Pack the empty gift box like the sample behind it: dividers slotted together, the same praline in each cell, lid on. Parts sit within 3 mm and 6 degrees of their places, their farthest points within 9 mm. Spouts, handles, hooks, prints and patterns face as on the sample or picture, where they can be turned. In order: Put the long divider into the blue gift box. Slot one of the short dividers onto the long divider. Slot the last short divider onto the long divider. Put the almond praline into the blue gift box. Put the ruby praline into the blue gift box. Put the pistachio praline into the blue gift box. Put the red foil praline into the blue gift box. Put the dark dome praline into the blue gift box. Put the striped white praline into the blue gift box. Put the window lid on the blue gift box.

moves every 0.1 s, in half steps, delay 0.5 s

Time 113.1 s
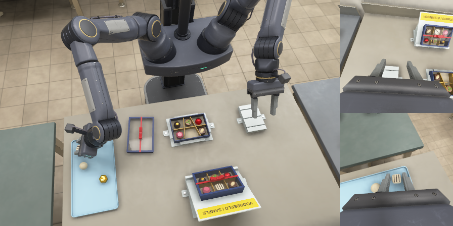C563 R418706316436577499499500600034e433632386 L589678339512574434402500481060e597596445

hold
R502496502500500500497
hold
hold
R500482502
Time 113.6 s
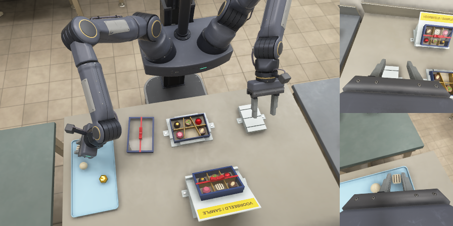C563 R418707316436577499499500600025e433632386 L589678339512574434402500481060e597596445

R503464504
R508446503500496500500e500482514
R519442504500492500500
R540454509500482500500
R562472512500470500500
R575484514500464500500
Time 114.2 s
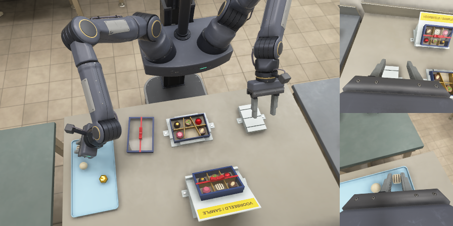C563 R418706316436577500499500600024e433632386 L589678339512574434402500481060e597596445

R577492514500464500500
R576496512500464500500
R576496512500464500500
R578496514500464500500e505488509
R577498514500464500500
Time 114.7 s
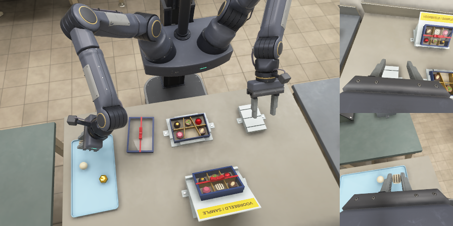C563 R427694317436577490485500599024e435624392 L589678339512574434402500481060e597596445

R578498512500464500500
R578498512500464498500
R578498514500464498500
R577498514500464500500
R577498514500464500500e505500495
